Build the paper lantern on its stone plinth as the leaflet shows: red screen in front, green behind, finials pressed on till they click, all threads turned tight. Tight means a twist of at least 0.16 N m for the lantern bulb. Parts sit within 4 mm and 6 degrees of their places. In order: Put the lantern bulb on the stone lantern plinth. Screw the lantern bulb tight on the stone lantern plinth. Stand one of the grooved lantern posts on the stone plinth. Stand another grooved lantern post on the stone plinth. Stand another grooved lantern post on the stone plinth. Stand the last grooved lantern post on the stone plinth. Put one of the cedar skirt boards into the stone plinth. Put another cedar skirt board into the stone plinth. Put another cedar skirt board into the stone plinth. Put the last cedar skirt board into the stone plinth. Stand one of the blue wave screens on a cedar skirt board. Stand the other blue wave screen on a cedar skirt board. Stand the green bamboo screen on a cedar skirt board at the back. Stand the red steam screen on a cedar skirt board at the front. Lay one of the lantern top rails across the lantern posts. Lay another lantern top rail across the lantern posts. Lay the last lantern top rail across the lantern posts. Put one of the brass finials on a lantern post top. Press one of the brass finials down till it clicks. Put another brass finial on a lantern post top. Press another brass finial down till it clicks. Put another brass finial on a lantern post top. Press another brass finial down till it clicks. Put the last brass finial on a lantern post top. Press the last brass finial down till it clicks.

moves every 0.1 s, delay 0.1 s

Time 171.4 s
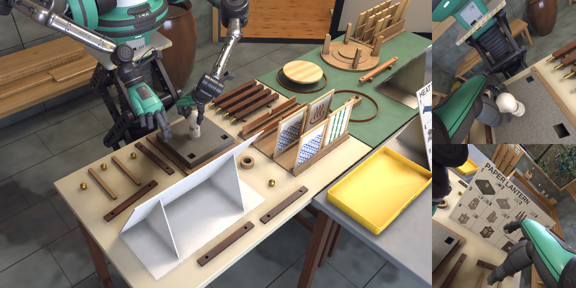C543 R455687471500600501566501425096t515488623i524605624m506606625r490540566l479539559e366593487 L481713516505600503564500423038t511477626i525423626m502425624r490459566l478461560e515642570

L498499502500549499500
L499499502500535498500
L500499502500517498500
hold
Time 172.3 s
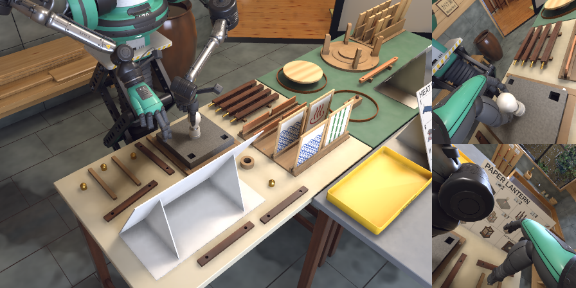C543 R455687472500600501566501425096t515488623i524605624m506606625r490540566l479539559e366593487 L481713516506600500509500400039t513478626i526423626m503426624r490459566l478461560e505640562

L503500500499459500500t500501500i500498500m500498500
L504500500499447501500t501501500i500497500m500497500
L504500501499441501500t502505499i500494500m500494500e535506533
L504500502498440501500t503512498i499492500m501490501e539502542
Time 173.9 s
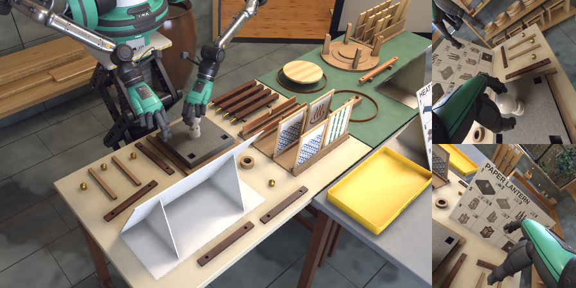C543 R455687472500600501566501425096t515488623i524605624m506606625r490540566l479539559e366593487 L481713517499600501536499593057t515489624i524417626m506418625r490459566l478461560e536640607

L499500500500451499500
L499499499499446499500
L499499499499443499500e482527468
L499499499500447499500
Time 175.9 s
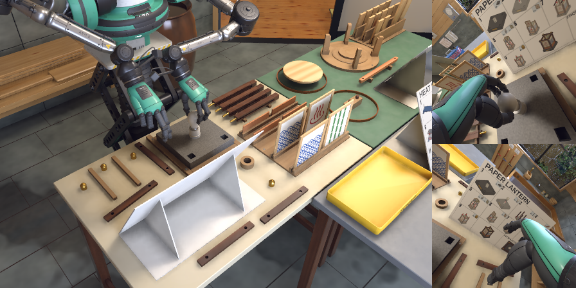C543 R455687472500600501566501425096t515488623i524605624m506606625r490540566l479539559e366593488 L481713517499600500421499562039t516478626i526424626m504426625r490459566l478461560e524658591

hold
L500500500500512500500e508491507
L501500500500526500500
L501500500500542500500
L501501500500552501500e522476535
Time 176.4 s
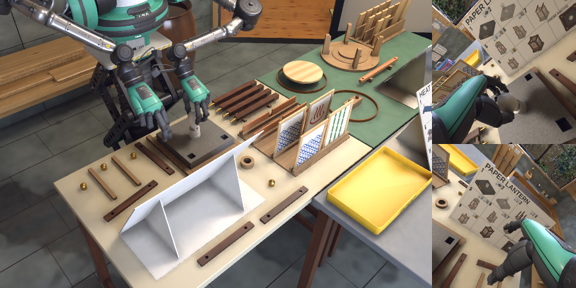C543 R455687472500600501566501425096t515488623i524605624m506606625r490540566l479539559e366593488 L481713517499600501439499579039t516478626i526424626m504426625r490459566l478461560e527655594

L501501500499556501500
L500501500499555501500e513471521
L500501500499548501500e508468507
L500501500500540501500
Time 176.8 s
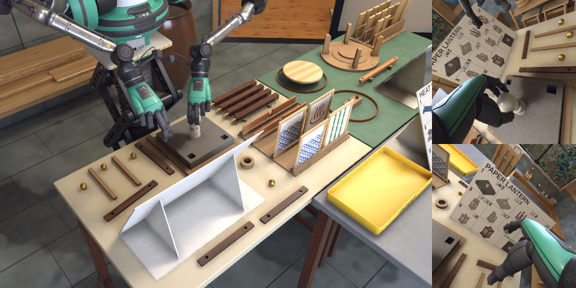C543 R455687472500600501566501425096t515488623i524605624m506606625r490540566l479539559e366593488 L482713517500600501514499599039t516478626i526423626m504425625r490459566l478461560e535644606

L499500500500536501500
L499500500499535500500
L500501500499535500500
L499500500499535501500e496516492
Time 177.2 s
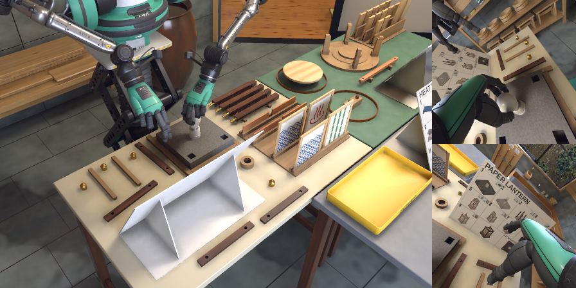C543 R455687472500600501566501425096t515488623i524605624m506606625r490540566l479539559e366593487 L482713517501600501561498579039t516478626i526423626m504425625r490459566l478461560e536635604

L499500500500537501500e493529491
L499501500500545501500
L499501500500554500500
L498500500499559500500
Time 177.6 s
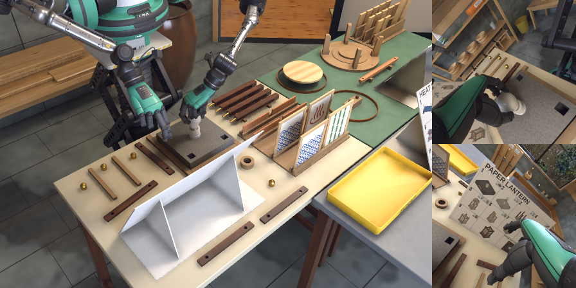C543 R455687472500600501566501425096t515488623i524605624m506606625r490540566l479539559e366593488 L482713516501600501598498521039t516478626i526423626m504425625r490459566l478461560e531645594

L498500500500560501500e473504453
L498501501500560501500
L499501501500560500500e467495456
L499500501500560499500e466489460
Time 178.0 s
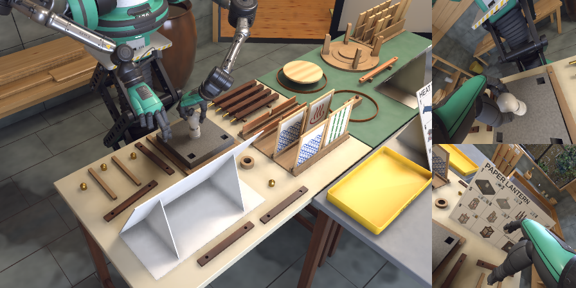C543 R455687472500600501566501425096t515488623i524605624m506606625r490540566l479539559e366593488 L481713516500600499585499448039t516478626i526424626m504426625r490459566l478461560e522647580

L499500501500559499500
L500501501500552499500e475490476
L500500501500543499500
L501500501500526499500
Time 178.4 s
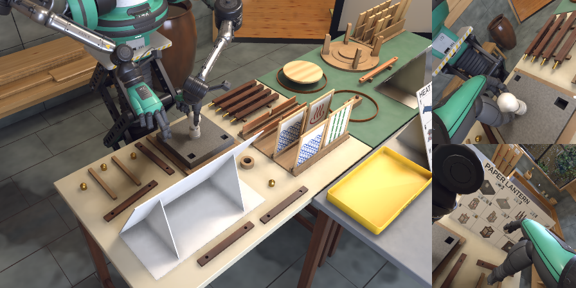C543 R455687472500600501566501425096t515488623i524605624m506606625r490540566l479539559e366593488 L481713516500600498523498403039t517478626i526424626m504426624r490459566l478461560e510643566

hold
hold
hold
L501500501t501491499i499504500m500504499
L501500501500498500500t501500500i500501500m500501500
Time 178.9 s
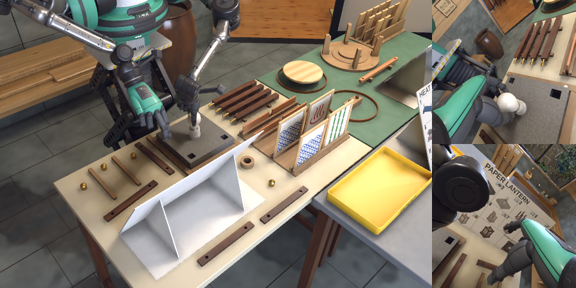C543 R455687472500600501566501425096t515488623i524605624m506606625r490540566l479539559e366593488 L480713516501600498508498400039t516478626i526424626m504426625r490459566l478461560e507641564

L501500500500488500500t500501500i500499500m500499500
L501500500500474500500t500501500i500498500m500498500
L502500500500459500500t501501500i500497500m500498500e516505514
L503500500501447500500t501502500i500497500m500497500
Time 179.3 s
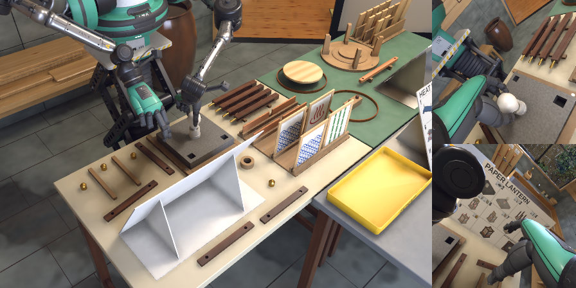C543 R455687472500600501566501425096t515488623i524605624m506606625r490540566l479539559e366593488 L481713516501600498532498405043t516481626i526422626m504424625r490459566l478461560e509643566

L502500501501442501500t500511498i499493499m501492500e531506532
L502500502500441501500t499509498i498494499m502490500
L502499502500440501500t499506499i498497500m502493501e535502546
L501499501500440501500i498501500m502498500
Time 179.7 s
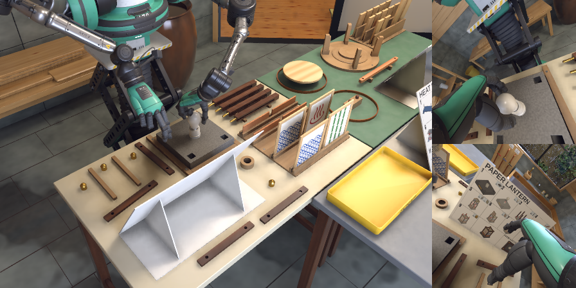C543 R455687472500600501566501425096t515488623i524605624m506606625r490540566l479539559e366593488 L482714516501600500595499470060t516490624i525415625m505414625r490459566l478461560e524645583

L500499501500440500500t499499500m501502500
L500499502499442500500m501504500e523489545
L499499502499450501500i500501500m500503500
L499498501499458501500e511477521
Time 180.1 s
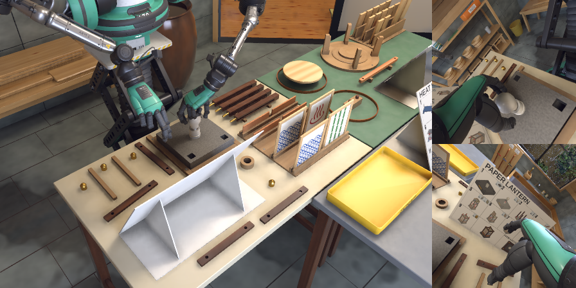C543 R455687472500600501566501425096t515488623i524605624m506606625r490540566l479539559e366593487 L482713517501600501591499542057t515489625i524417625m506417625r490459566l478461560e532643597

L499499501499463500500
L499499501500465500500e505488511
L498500501500465501500e502512514
L499500501500465500500e500523514
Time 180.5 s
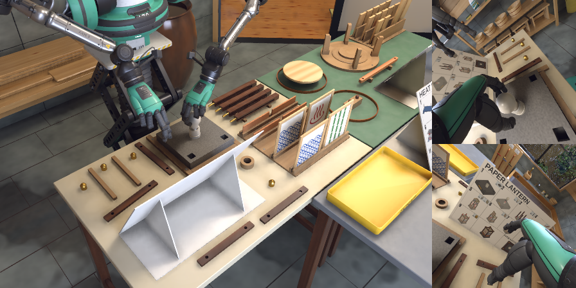C543 R455687472500600501566501425096t515488623i524605624m506606625r490540566l479539559e366593488 L481713517500600501557499582056t515489624i524417625m506418625r490459566l478461560e536636604

L500499500500462499500
L500500500500456499500
L499500499499450499500
L499499499499445499500e486528477
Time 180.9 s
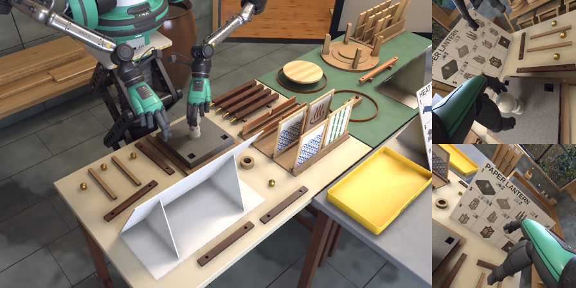C543 R455687472500600501566501425096t515488623i524605624m506606625r490540566l479539559e366593487 L481713518500600501502499600056t515489624i524418625m506418625r490459566l478461560e535646607

L499499499500443499500
L499499499500447499500
L499499500500456499500e477520467
L499500501501474499500
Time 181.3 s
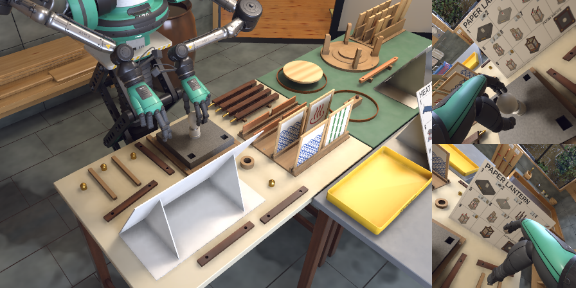C543 R455687472500600501566501425096t515488623i524605624m506606625r490540566l479539559e366593488 L481713517499600499431500573056t515489624i524418625m506418625r490459566l478461560e528657597

hold
L500500500
hold
Lt501493500i497507500m498507500
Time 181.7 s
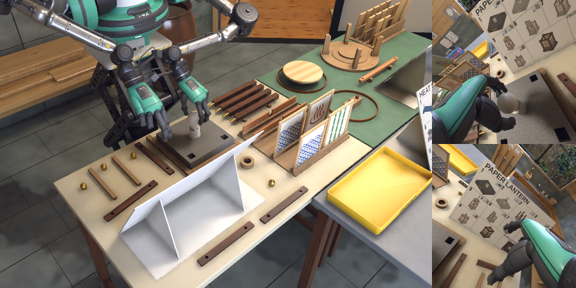C543 R455687472500600501566501425096t515488623i524605624m506606625r490540566l479539559e366593488 L481713517500600499421500562056t515489624i524418625m506418625r490459566l478461560e524660591

Lt502485501i499504501m497504502
Lt502482499i500510499m498509498
Lt502480498i502510499m499509498
Lt501481497i502510499m500509498
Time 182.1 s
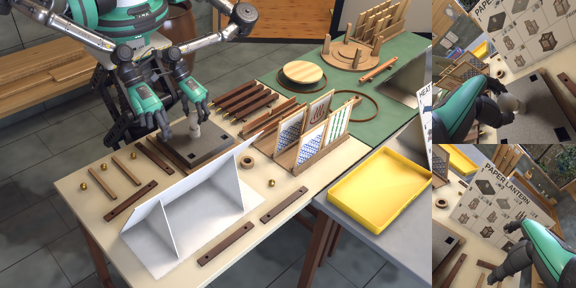C543 R455687472500600501566501425096t515488623i524605624m506606625r490540566l479539559e366593488 L481713517500600500421500562041t516479625i523422626m504424625r490459566l478461560e524660591

Lt500481497m500509497
Li501510499m500509497
hold
hold
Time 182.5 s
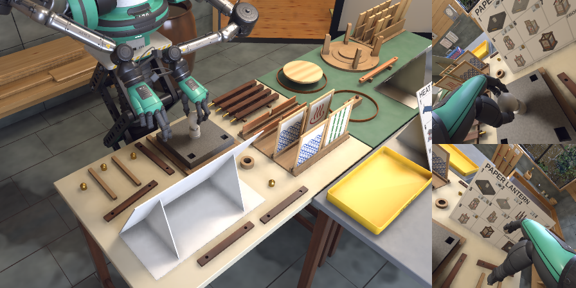C543 R455687472500600501566501425096t515488623i524605624m506606625r490540566l479539559e366593488 L481713517500600500421500562039t516478626i526423626m503426625r490459566l478461560e524660591

Lt501482497
hold
hold
L500500500500512500500
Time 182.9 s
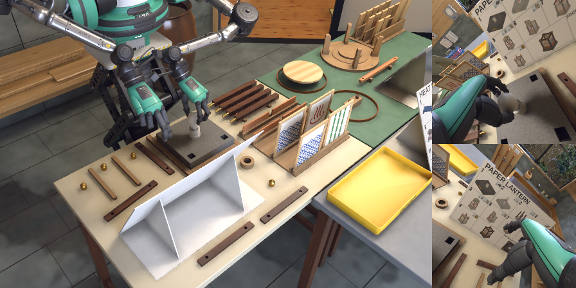C543 R455687472500600501566501425096t515488623i524605624m506606625r490540566l479539559e366593488 L481713517500600500421500562039t515478626i526424626m503426625r490459566l478461560e524660591

L501500500500526500500
L502501500500542500500e521479529
L501501500500553501500
L501501500499556501500
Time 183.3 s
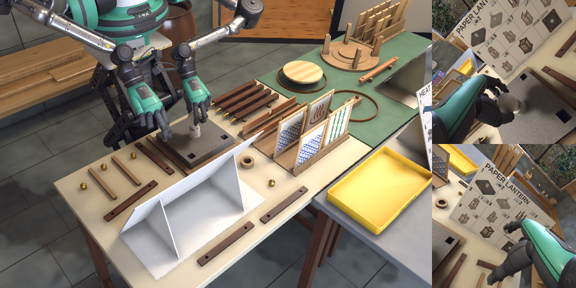C543 R455687472500600501566501425096t515488623i524605624m506606625r490540566l479539559e366593488 L481713517500600501456499590039t515479626i527424626m503426625r490459566l478461560e529655598

L501501500499555501500e514472523
L500501500499548501500e510468508
L500501500499541501500
L500501500500537501500
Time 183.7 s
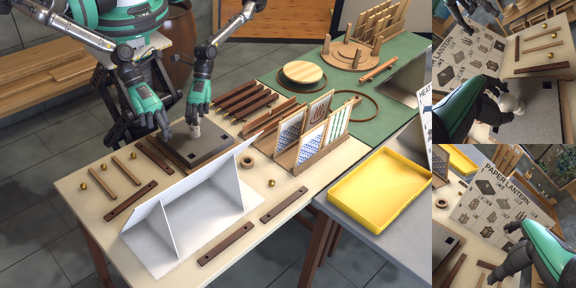C543 R455687472500600501566501425096t515488623i524605624m506606625r490540566l479539559e366593488 L481713517500600501528499596039t515478626i527424626m503426625r490459566l478461560e535643607

L500501500500536500500
L501500500499536500500
L500500500499536501500e495515491
L500500500500539501500e492527488
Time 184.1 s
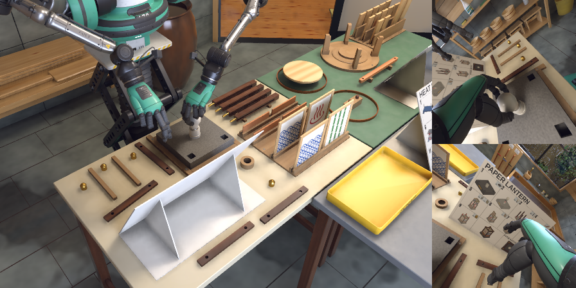C543 R455687472500600501566501425096t515488623i524605624m506606625r490540566l479539559e366593488 L482713517501600500572499569039t515478626i527423626m503426625r490459566l478461560e535638603

L500501500500548500500
L499501500500556500500
L499500499499559501500
L499500499500559501500e471502451
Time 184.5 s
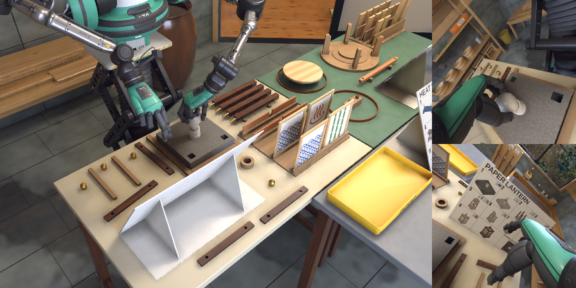C543 R455687472500600501566501425096t515488623i524605624m506606625r490540566l479539559e366593488 L482714516501600500600499505039t514478626i527423626m502425625r490459566l478461560e530647594

L499500500500560500500
L499500500499560500500e466492455
L499500501499559500500e468488461
L499500501500557499500
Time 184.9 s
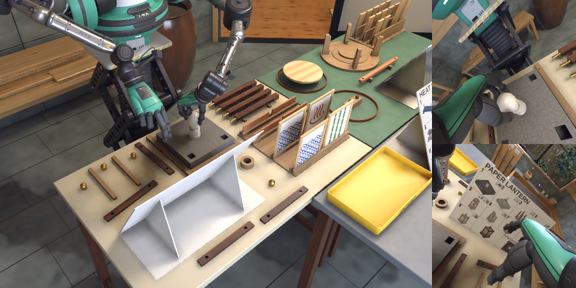C543 R455687472500600501566501425096t515488623i524605624m506606625r490540566l479539559e366593488 L481714515500600499569499428039t515478626i527423626m502425625r490459566l478461560e518646575

L499500501500551499500
L500500501501539500500e483493485
L501500501501521500500
L501500500500507500500
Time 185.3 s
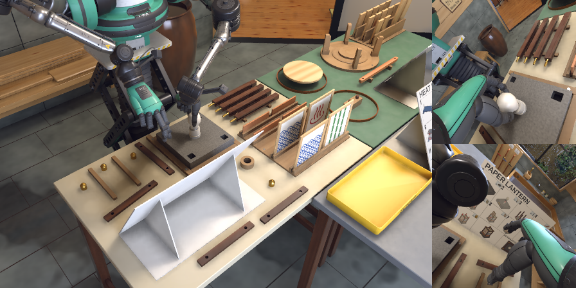C543 R455687472500600501566501425096t515488623i524605624m506606625r490540566l479539559e366593488 L481714516500600499510499401039t515478626i527424626m502426625r490459566l478461560e508643565

hold
hold
Lt501488498i499506499m501506498
L501500500500498500500t500497500i500501500m500501500
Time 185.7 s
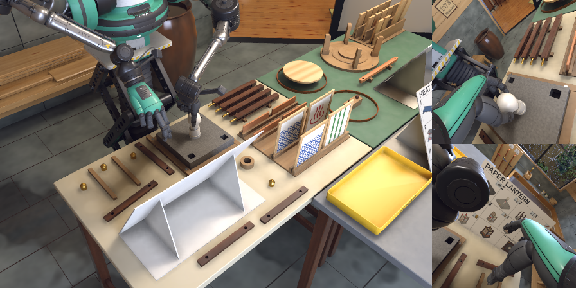C543 R455687472500600501566501425096t515488623i524605624m506606625r490540566l479539559e366593488 L481714516500600499508499400039t514478626i527424626m502426625r490459566l478461560e507642564

L501500500500488500500t500501500i500499500m500499500
L501500501500474500500t500502500i500499500m500499500
L501500501500458500500t501502500i500498500m500498500
L502501501501447501500t501502500i500497500m500498500e525507523
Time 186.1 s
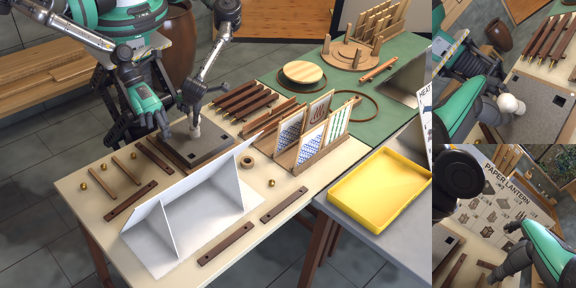C543 R455687472500600501566501425096t515488623i524605624m506606625r490540566l479539559e366593488 L481714516501600499532499405043t514480626i527422626m502424625r490459566l478461560e509643566

L502500501501442501500t501507499i499494500m500493500
L501500501500441500500t501511498i498492499m502490500
L501499502500440500500t501508498i498496499m503492500e535503546
L501499502500440501500t500503499i498501499m503497500
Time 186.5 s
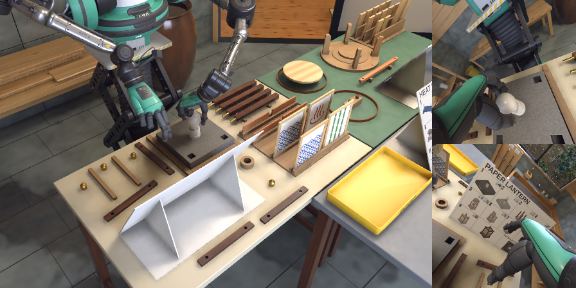C543 R455687472500600501566501425096t515488623i524605624m506606625r490540566l479539559e366593488 L482714516501600500592499460058t515488625i526415626m503415625r490459566l478461560e521646578

L500499502499440501500m502502500e528494549
L499499501499442501500t500499500i499502500m501504500
L499498501499450501500
L499499501499458501500e511484523
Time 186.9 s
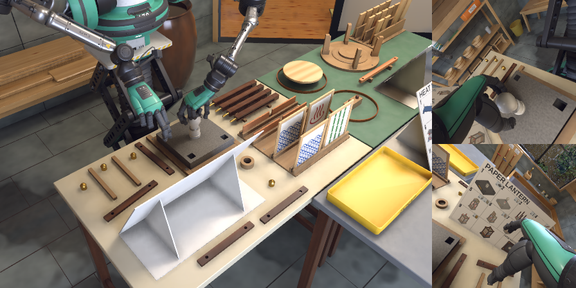C543 R455687472500600501566501425096t515488623i524605624m506606625r490540566l479539559e366593488 L482714517501600501591499542058t515489624i524417625m506417625r490459566l478461560e532644597

L499500501500462500500
L499500501500463500500e505497515
L498499501500463500500e502514516
L499499501500462500500
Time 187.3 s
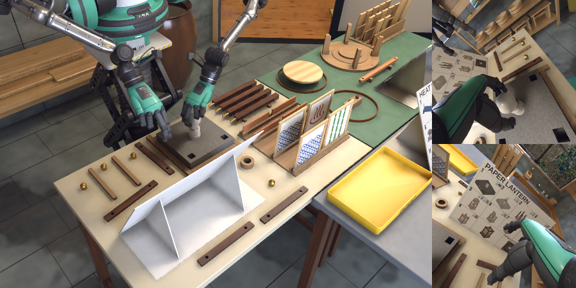C543 R455687472500600501566501425096t515488623i524605624m506606625r490540566l479539559e366593488 L481714517500600501555499583057t515489624i524417625m506418625r490459566l478461560e535639605

L500499501500459500500
L499500500499453500500
L499500499499448499500
L499500499500444499500
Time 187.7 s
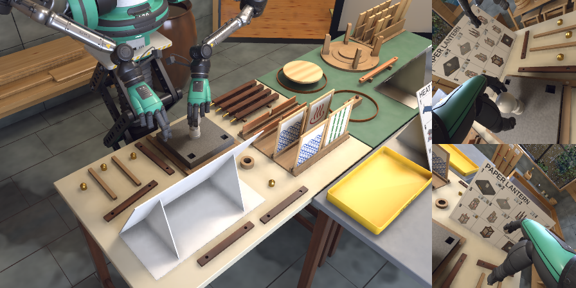C543 R455687472500600501566501425096t515488623i524605624m506606625r490540566l479539559e366593488 L481714517499600500496500600057t515489624i524417625m506418625r490459566l478461560e534649608

L499499499500444499500e478526465
L499499499500450499500
L499500500501462499500
L499501501501479499500
